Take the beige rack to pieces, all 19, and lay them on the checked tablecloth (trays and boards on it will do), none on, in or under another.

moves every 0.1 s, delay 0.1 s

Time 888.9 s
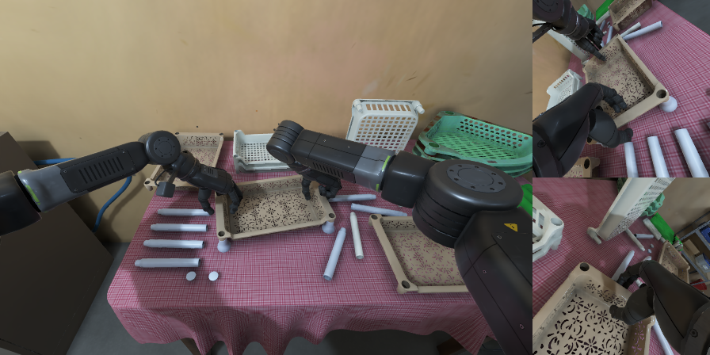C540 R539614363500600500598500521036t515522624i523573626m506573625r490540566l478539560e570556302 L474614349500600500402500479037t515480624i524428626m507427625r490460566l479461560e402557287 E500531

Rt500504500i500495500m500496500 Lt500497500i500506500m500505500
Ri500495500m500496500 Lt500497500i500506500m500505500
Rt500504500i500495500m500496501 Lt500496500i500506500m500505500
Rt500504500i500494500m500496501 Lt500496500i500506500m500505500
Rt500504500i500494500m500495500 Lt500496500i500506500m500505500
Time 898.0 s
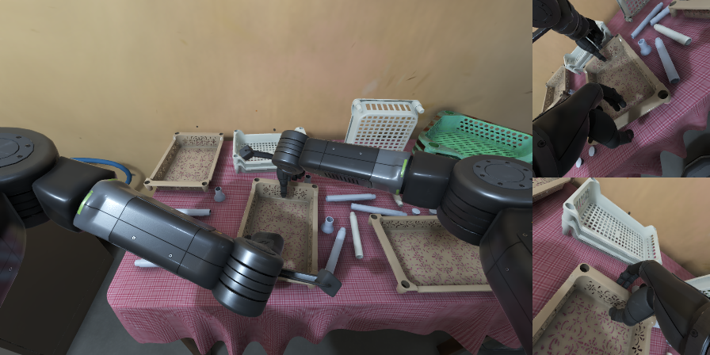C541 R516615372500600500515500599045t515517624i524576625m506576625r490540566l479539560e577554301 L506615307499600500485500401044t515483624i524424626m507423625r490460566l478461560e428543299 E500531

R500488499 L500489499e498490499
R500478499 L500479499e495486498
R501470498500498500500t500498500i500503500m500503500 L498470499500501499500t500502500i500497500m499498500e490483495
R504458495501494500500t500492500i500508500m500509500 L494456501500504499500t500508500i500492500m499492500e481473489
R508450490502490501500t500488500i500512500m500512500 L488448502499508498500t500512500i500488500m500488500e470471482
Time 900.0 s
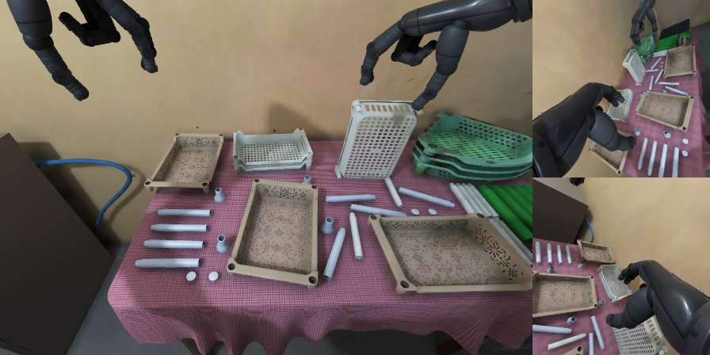C540 R553527337482598513424478562070t514505625i524589625m506589625r490540566l479539560e622531271 L454518323520598506422520440070t515496624i524411626m507411625r490460566l478461560e384525264 E500531

R526450474502484501500e496485498 L472471505507512499500e505493503
R519462480502488501500e495486500 L480483503505508500500
R512475486501493501500 L488493501503505500500
R506488493 L495498500
R502495498499499500500 L499498500
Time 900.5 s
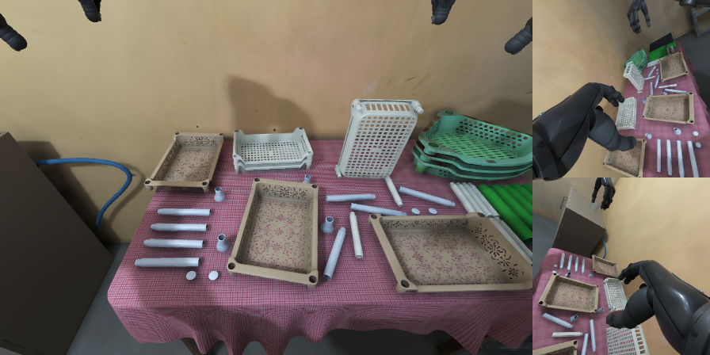C540 R564508326477596513414474543070t514505625i524589625m506589625r490540566l479539560e622526269 L443507325523597512414526456070t515496624i524411626m507411625r490460566l478461560e386523265 E500531

hold
L500499499
hold
hold
hold
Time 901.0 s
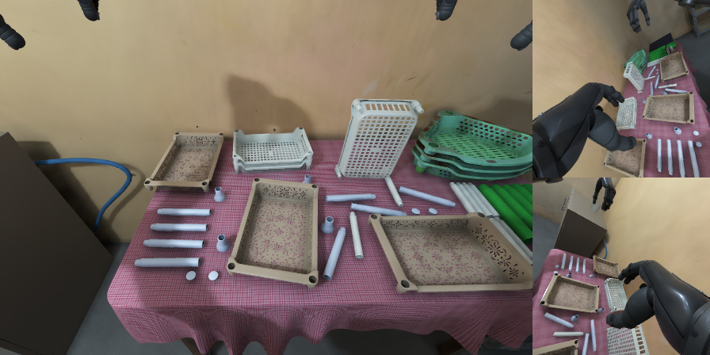C540 R564507326477597511413474543070t514505625i524589625m506589625r490540566l479539560e621525269 L443507325523597512414526456070t515496624i524411626m507411625r490460566l478461560e386523265 E500531

hold
hold
hold
hold
hold
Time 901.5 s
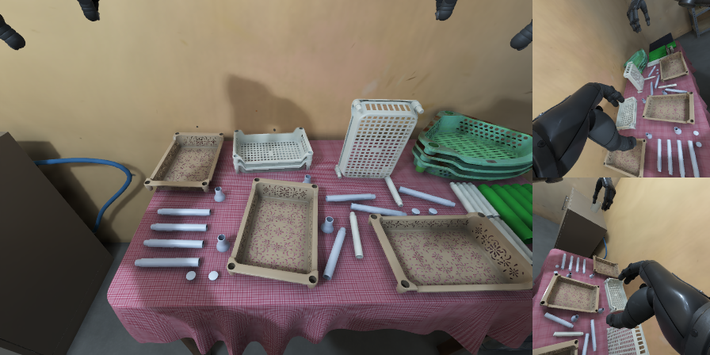C540 R564507326477597511413474543070t514505625i524589625m506589625r490540566l479539560e621525269 L443507325523597512414526456070t515496624i524411626m507411625r490460566l478461560e386523265 E500531

done
